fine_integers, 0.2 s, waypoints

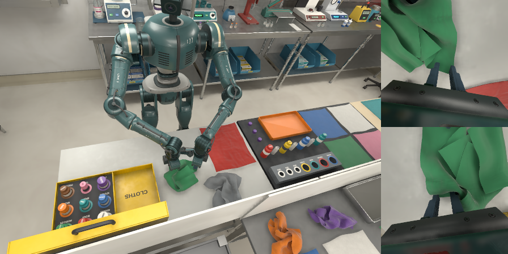R 508 -104 19, 0 -1 -100, 100 3 0, 26. L 525 31 20, -1 1 -100, -84 54 1, 25. Base. Camera 961 -267 961, -57 28 -77, 30 94 13
50783,-10386,1888,21826,22545,-159,2612,52509,3053,1999,15025,-27498,-198,2510,0,0,0

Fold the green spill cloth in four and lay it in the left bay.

50780,-10375,1893,21830,22545,-155,2613,52417,3014,2000,15011,-27505,-196,2510,0,-15,0
